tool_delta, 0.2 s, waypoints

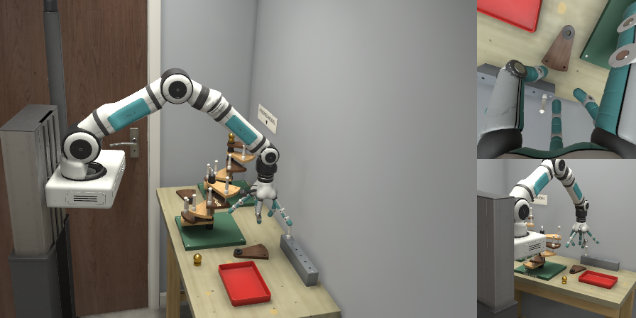R 147 868 1563, 0 100 -1, 30 1 95, 60, tips 0 -36 146, 113 -37 129, 23 32 147, -23 32 146, -113 -37 129. Base. Camera 1017, 3 38 92, 100 -7 0

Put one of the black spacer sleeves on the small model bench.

R512505407500501504485t500506499i499500500m495494499r504493499l500500500 B500499500
